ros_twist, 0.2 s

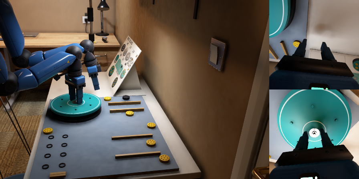R 413 63 856, 0 0 -100, -62 79 0, 43. L 517 249 848, 21 0 -98, -1 100 0, 50. Base. Camera 474 -1076 1388, 18 90 -39, 98 -18 4

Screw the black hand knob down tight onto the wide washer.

right_twist: {linear: {x: 0.038, y: -0.053, z: 0.069}, angular: {x: 0.04, y: -0.13, z: -0.20}}
right_gripper: {position: 0.043}
left_twist: {linear: {x: 0.113, y: -0.054, z: 0.004}, angular: {x: 0.03, y: -0.22, z: 0.27}}
left_gripper: {position: 0.050}
cmd_vel: {linear: {x: 0.000, y: 0.000}, angular: {z: 0.00}}
